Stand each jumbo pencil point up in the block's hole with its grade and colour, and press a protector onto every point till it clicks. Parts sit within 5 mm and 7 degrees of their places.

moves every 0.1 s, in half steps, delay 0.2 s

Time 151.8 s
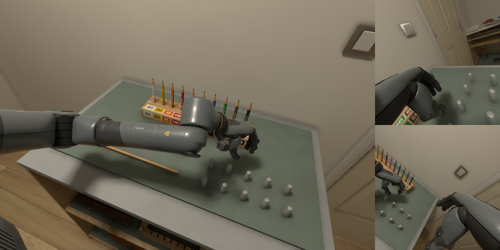C544 R587557294500600500532500595096t517487622i529606623m506607625r482607621e564532184 L553615341525597496416520449032t517477624i526429625m506429624r487460567e436590336

L596514443510492523500e628452440
L581512449507494521500e609452435
L557510463506496513500e577462446
L535508476503498508500
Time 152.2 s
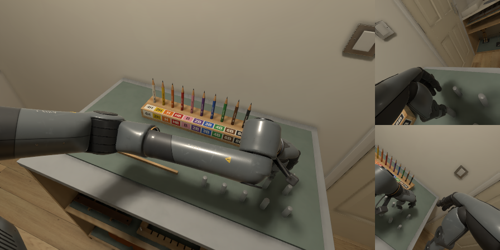C544 R587557293500600500532500595096t517487622i529606623m506607625r482607621e564532184 L575618328507600505417508445032t517477624i526429625m506429624r487460567e464580324

L517504489501498504500
hold
hold
hold
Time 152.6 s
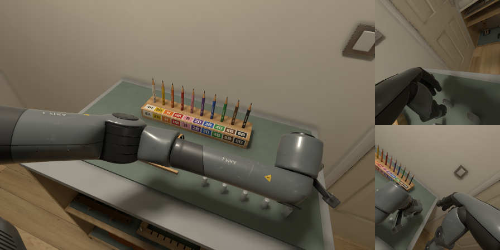C544 R587557293500600501532500595096t517487622i529606623m506607625r482607621e564532184 L581619324501600507417505444032t517477624i526429625m506429624r487460567e470576319

L500508502t500496500i500502500m500502500
L500518502t500494500i500505500m500504500
L500530502m500504500
L500538502t500495500i500505500m500504500e500502500
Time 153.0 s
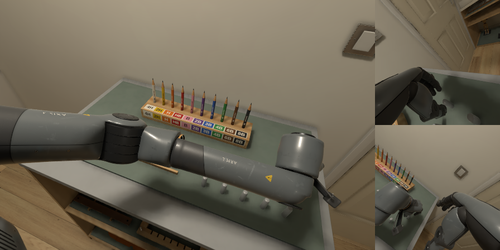C544 R587557293500600501532500595096t517487622i529606623m506607625r482607621e564532184 L581620324501600507417505444029t517476624i526430625m506430624r487460567e470577318

L500538500t500495500i500505500m500504500e501496504
L498534502t500495500i500505500m500504500
L498526500t500495500i500505500m500504500
L500516500t500495500i500505500m500504500
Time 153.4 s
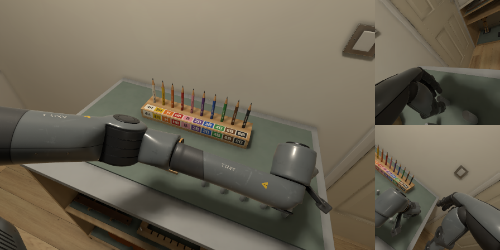C544 R587557293500600501532500595096t517487622i529606623m506607625r482607621e564532184 L582628324501600507417505444017t517469624i525436625m506435624r487460567e470577318

L500506498t500495500i500505500m500504500
L500502498i500505500m500505500
Lt500497499i500501500m500501500
Lt501493498i500503499m500502499r500500498
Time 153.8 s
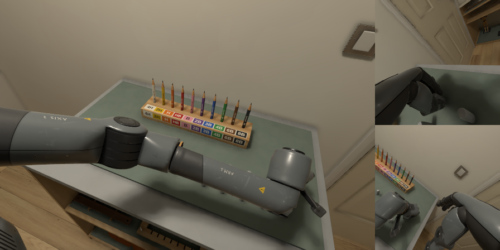C544 R587557293500600501532500595096t517487622i529606623m506607625r482607621e564532184 L581631324501600507417505444008t517465624i525441625m506439625r487460567e470578317

Lt501492497r500500497
L500500500t501491497i500505498m500504498
L500494500t500492498r500500497
L498484502r500500497
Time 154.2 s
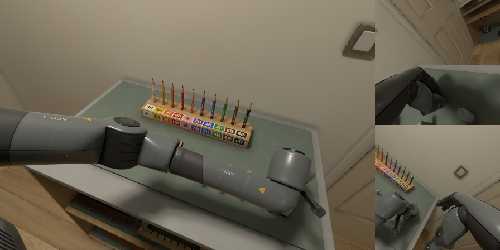C544 R587557293500600501532500595096t517487622i529606623m506607625r482607621e564532184 L581631324501600507417505444007t517463624i525441625m506439625r487460564e470578317

L494466511
L489450522t501492498r500500497
L480434540
L472422555e474478555
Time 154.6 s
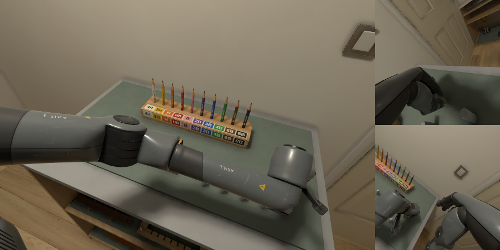C544 R587557293500600501532500595096t517487622i529606623m506607625r482607621e564532184 L581626326501600507417505444006t516464624i524442624m506439624r487460561e469577321

L464418570t502492498r500499498e469474559
L460420579e466478552
L457424586e464484544
L455434590
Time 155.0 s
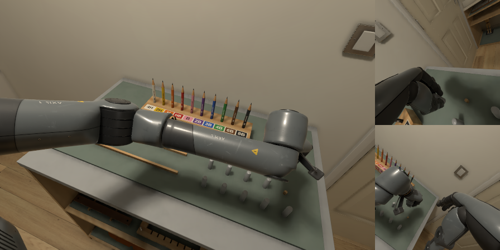C544 R587557293500600501532500595096t517487622i529606623m506607625r482607621e564532184 L574609339501600507417505444006t516464624i524442624m506439624r487459559e462572332

L452444594
L452450598
L457458600
L464464597
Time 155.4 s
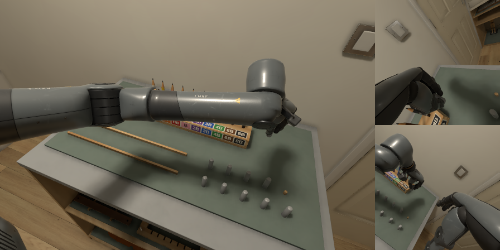C544 R587557293500600501532499595096t517487622i529606623m506607625r482607621e564532184 L564595359501600507417505444006t517464624i524442625m506439624r487458558e453569341

L479474586
L493484572
L502496550
L507500529
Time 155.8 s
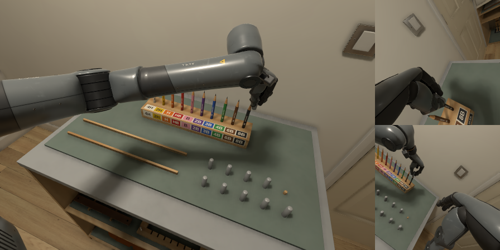C544 R587557294500600501532500595096t517487622i529606623m506607625r482607621e564532184 L557588379501600507417504444006t517464624i524442625m506439624r487458558e451564345

hold
L500500502
hold
hold
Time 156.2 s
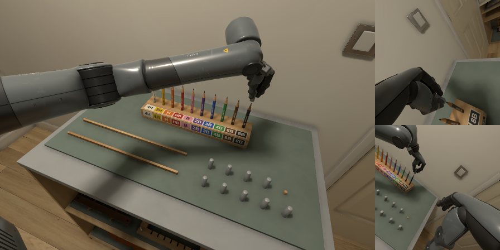C544 R587557293500600501532500595096t517487622i529606623m506607625r482607621e564532184 L558588384501600507417504444006t517464624i524442625m506439624r487458558e452562344

L500504498
L500512498
L500520498
L500526498
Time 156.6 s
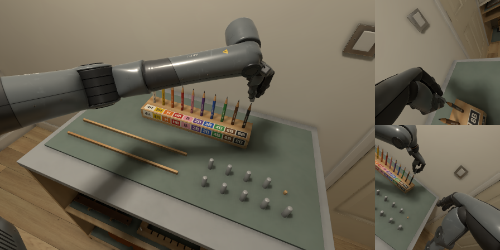C544 R587557293500600501532500595096t517487622i529606623m506607625r482607621e564532184 L558589384501600507417505444006t517464624i524442625m506439624r487458558e452563344

L498528500
L498528502
L498524500
L498518500
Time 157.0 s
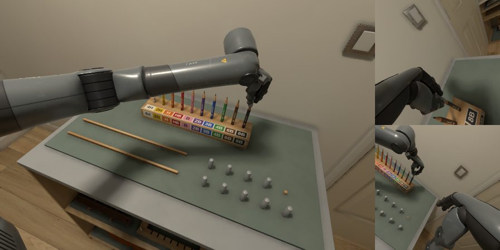C544 R587557293500600501532500595096t517487622i529606623m506607625r482607621e564532184 L558595384501600507417505444006t517464624i524442625m506439624r487458558e452565344

hold
hold
hold
Lt501494498i500503499m500503499
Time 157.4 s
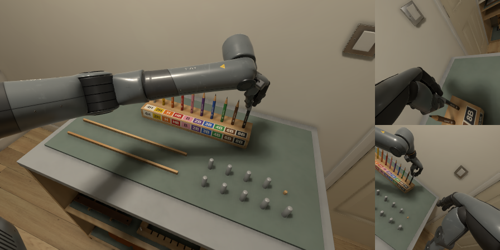C544 R587557293500600501532500595096t517487622i529606623m506607625r482607621e564532184 L558597384501600507417505444006t517464624i524442624m506439624r487458558e451567344

L500498500t500498500i500501500m500501500
L500490500t500501500i500499500m500499500
L500480498t500501500i500499500m500499500
L499468492t500502500i500498500m500498500
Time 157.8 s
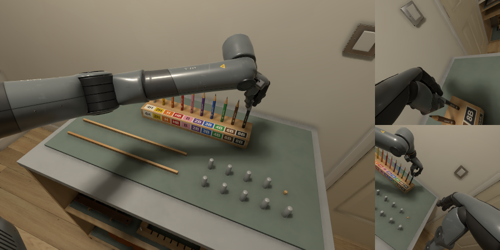C544 R587557293500600501532500595096t517487622i529606623m506607625r482607621e564532184 L558597384501600507417504444008t516465624i525441625m506439625r487458558e451566344

L497462482t500502500i500497500m500497500e497484509
L496464460t500507500i501494500m500494500r500500501
L496474436t500511499i501489500m500489500r500501505
L501494413t500510499i501491500m500491500
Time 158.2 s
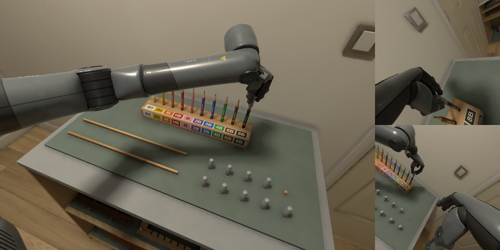C544 R587557294500600501532500595096t517487622i529606623m506607625r482607621e564532184 L558589380501600507417505444014t516468624i525438625m506435625r487458558e450564345

L507514400m500496500r500501506
L518530394m500501500r500500504
L526538395r500500503
L530542394r500500502
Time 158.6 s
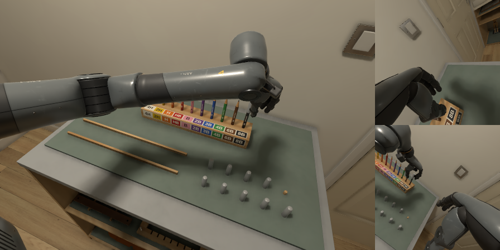C544 R587557293500600501532500595096t517487622i529606623m506607625r482607621e564532184 L559591359501600507418505444032t516477623i526429625m506428625r487460565e451570342

L532546396e531518467
L533548398
L533548400
L531554402
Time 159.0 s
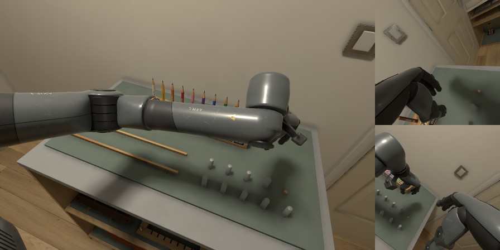C544 R587557293500600501532500595096t517487622i529606623m506607625r482607621e564532184 L566601336501600507417505444032t516477623i526429625m506429625r487460566e458574335

L530558404
L525556415
L522550430
L515536451
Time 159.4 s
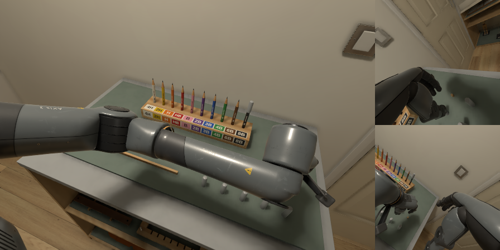C544 R587557293500600501532500595096t517487622i529606623m506607625r482607621e564532184 L573614315501600507417505444032t516477623i526429625m506429625r487460566e465579324

L510522470
L504510487
hold
hold
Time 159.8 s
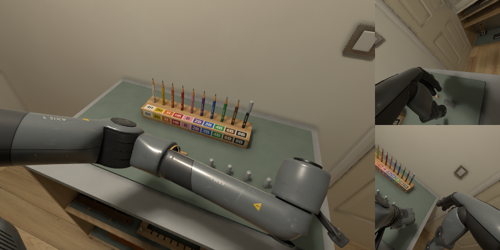C544 R587557293500600501532500595096t517487622i529606623m506607625r482607621e564532184 L575619308501600507417505444032t516477623i526429625m506429625r487460566e468580318

hold
hold
L500508500t500498500i500503500m500503500
L500516500t500495500i500505500m500505500e498500502
L500528500m500505500e498502500
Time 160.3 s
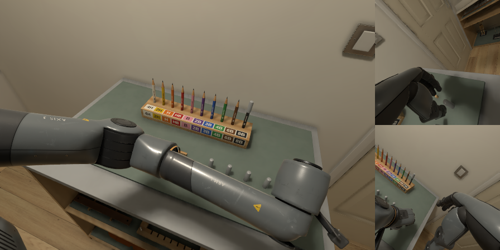C544 R587557293500600501532500595096t517487622i529606623m506607625r482607621e564532184 L575620308501600507417505444031t516477623i526429625m506429625r487460566e468580318

L500536500t500496500i500505500m500505500
L500538498t500496500i500505500m500505500
L498534500i500505500m500505500
L500524500t500496500i499505500m500505500
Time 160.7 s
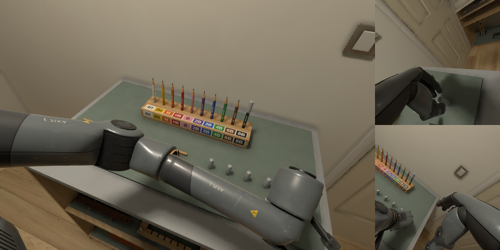C544 R587557293500600501532500595096t517487622i529606623m506607625r482607621e564532184 L575627308501600507417505444020t516472623i525436625m506436625r487460566e467582317

L500516500t500496500i499505500m500505500
Lt500496500i499506500m500505500
L498502500t500496500i499506500m500506500
Lt500499500i500501500m500501500
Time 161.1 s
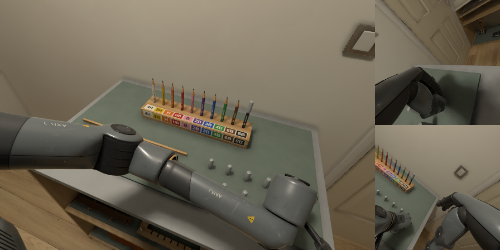C544 R587557293500600501532500595096t517487622i529606623m506607625r482607621e564532184 L576631308501600507417505444010t516468624i525441625m506442625r487460566e467583317

Lt501495498i500502498m500502498r500500499
Lt501494498i500503498m500502498r500500497
Lt501492498i500505498m500504498
L500492500t501493499r500500497
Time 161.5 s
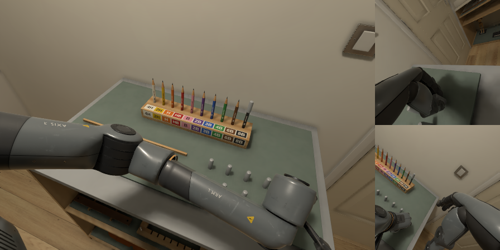C544 R587557293500600501532500595096t517487622i529606623m506607625r482607621e564532184 L575631308501600507417505444008t517467623i524442625m506443625r487460565e467583317

L498482502m500504499r500500497
L494468513
L488452528r500500497
L479438550
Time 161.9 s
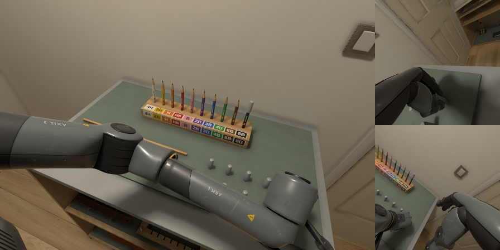C544 R587557293500600501532500595096t517487622i529606623m506607625r482607621e564532184 L575627309501600507417505444007t517467624i524443624m506443625r487460562e466582318

L472430567e474480555
L466426582r500499498
L462424593
L458432597
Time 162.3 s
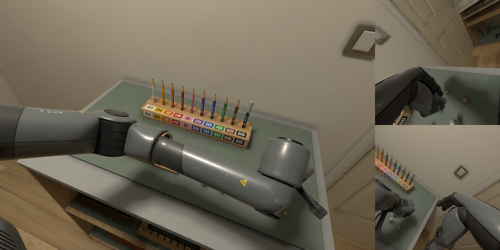C544 R587557293500600501532500595096t517487622i529606623m506607625r482607621e564532184 L569612323501600507417505444007t517467624i524443624m506443625r487459559e461579329

L457438602
L458448606
L456456610
L454460610e453476540
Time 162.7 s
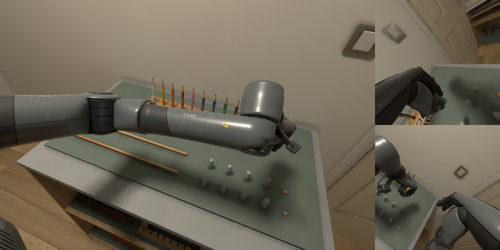C544 R587557293500600501532499595096t517487622i529606623m506607625r482607621e564532184 L560599345501600507417505444007t517467624i524443624m506443625r487459558e451575339

L455462612e455472537
L460466609
L466472606
L480480592
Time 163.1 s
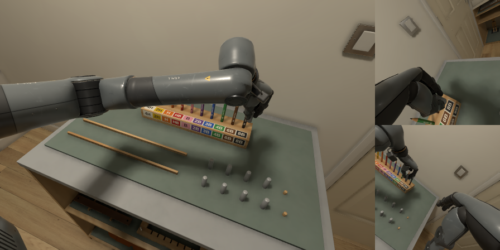C544 R587557294500600501532500595096t517487622i529606623m506607625r482607621e564532184 L550591370501600507417505444007t517467624i524443624m506443625r487459558e442569347

L494488578
L504496552
L507500529
L504500512
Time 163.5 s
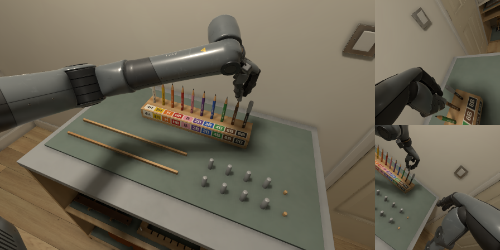C544 R587557294500600501532500595096t517487622i529606623m506607625r482607621e564532184 L548588387501600506417504444007t517467624i524443624m506443625r487459558e442565349

L501500504
hold
hold
L500506500
L500512502
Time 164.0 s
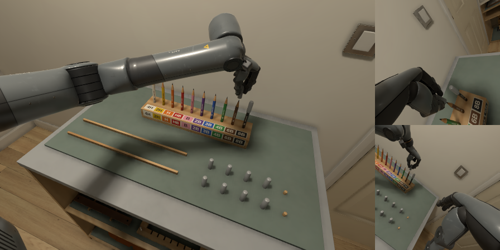C544 R587557293500600501532500595096t517487622i529606623m506607625r482607621e564532184 L548588388501600507417505444007t517467624i524443624m506443625r487459558e443564349

L500520502
L500526502
L500528500t500493497i500503499r500499500
L500528500
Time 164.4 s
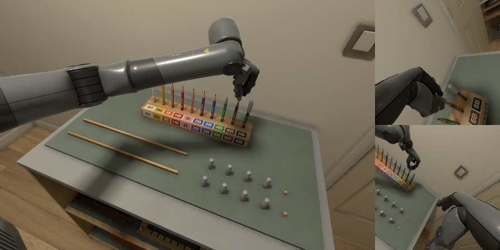C544 R587557293500600501532500595096t517487622i529606623m506607625r482607621e564532184 L548592389501600507417504444007t517467624i524443624m506443625r487459558e443566348

L500524498
L500518498
hold
L500502500
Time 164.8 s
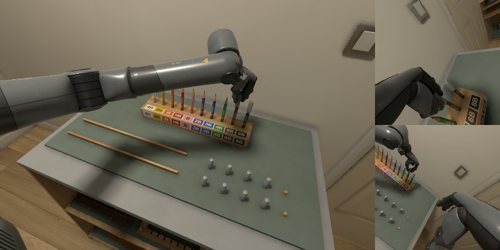C544 R587557293500600501532500595096t517487622i529606623m506607625r482607621e564532184 L549597389501600507417504444007t516467623i524443625m506443625r487458558e443568347

hold
hold
Lt500497499i500502499m500502499
L500496500t500500501i500501500m500501500
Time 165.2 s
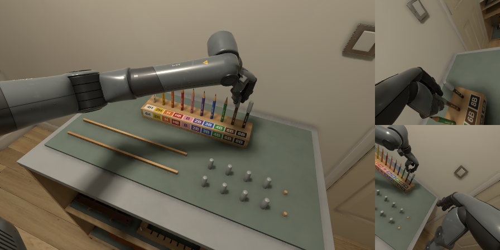C544 R587557293500600501532500595096t517487622i529606623m506607625r482607621e564532184 L549597389501600507417505444007t516467623i524443625m506443625r487458558e443568347

L500490500t500501500i500499500m500499500
L500480500t500501500i500498500m500498500
L499470494t500502499i500497500m500497500
L497462482t500503500i500496500m500497500
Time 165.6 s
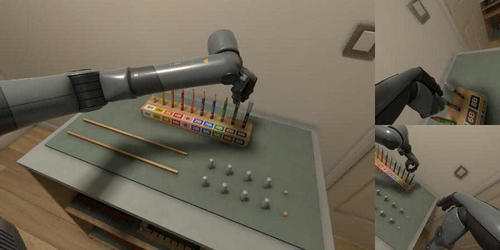C544 R587557294500600501532500595096t517487622i529606623m506607625r482607621e564532184 L549595389501600507417505444010t516468623i525442625m506442625r487458558e443568348

L496466460t500508500i501490500m500489500r500501503e493490507
L496474438t501509500i501489500m500488499r500501505
L504496418t501506500r500501505
L514520405m500496500r500501505
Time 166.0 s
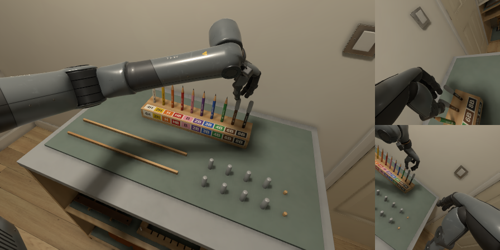C544 R587557294500600501532500595096t517487622i529606623m506607625r482607621e564532184 L548588380501600507417505444025t516475623i525433625m506433625r487459561e441566349

L527538401r500501504
L538550405
L542556406
L543558408
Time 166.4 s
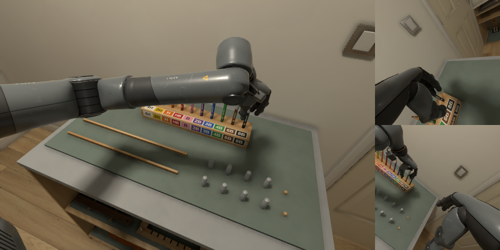C544 R587557293500600501532500595096t517487622i529606623m506607625r482607621e564532184 L554595359501600507417505444032t517478623i526429625m506429625r487460566e445573344

L541562411
L538566417e535520464
L533564426
L527556441
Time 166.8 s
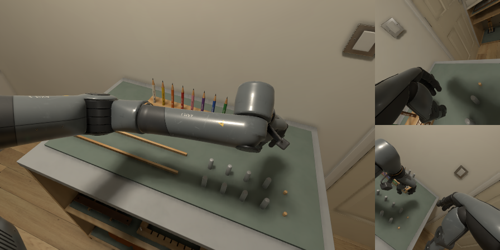C544 R587557293500600501532500595096t517487622i529606623m506607625r482607621e564532184 L563609340501600507417504444032t517478623i526429625m506429625r487460566e453578336

L520542457
L512524474
L504512489
hold
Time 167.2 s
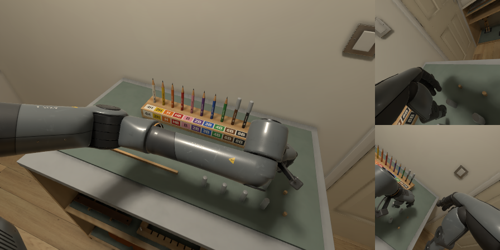C544 R587557293500600501532500595096t517487622i529606623m506607625r482607621e564532184 L567619330501600507417505444032t517478623i526429625m506429625r487460566e457581330

hold
L500498500
hold
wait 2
L500498500
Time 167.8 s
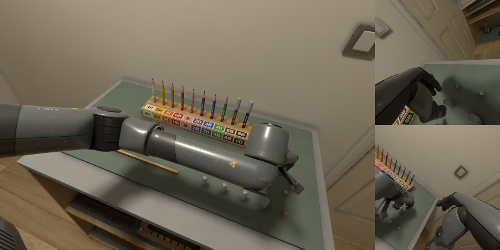C544 R587557293500600501532500595096t517487622i529606623m506607625r482607621e564532184 L568619330501600507417505444032t517478623i526429625m506429625r487460566e457581330

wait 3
L498508498t500496501i500505500m500506500
L498516498
L500528500t500496500m500506500
L500536500t500495500i500505500m500506500
L500540500t500495500i500505500m500506500
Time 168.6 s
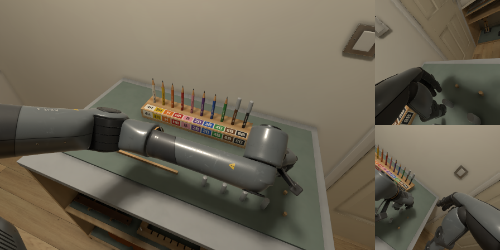C544 R587557293500600501532500595096t517487622i529606623m506607625r482607621e564532184 L567621330501600507417505444025t517475624i525433625m506434625r487460566e457582329

L500534500i500505500m500506500
L500524500t500495500i500505500m500506500
L500516500t500495500i500505500m500506500
L498508500t500494500i500505500m500506500
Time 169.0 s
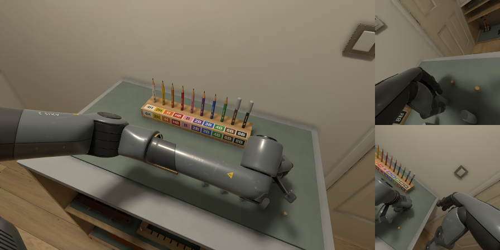C544 R587557293500600501532500595096t517487622i529606623m506607625r482607621e564532184 L568630329501600507417505444012t517469624i525439625m506441625r487460566e457585327

Lt500499500i499505500m500501500
Lt500496498i500502499m500503498
Lt501492497i500503498m500504497r500500498
Lr500500497
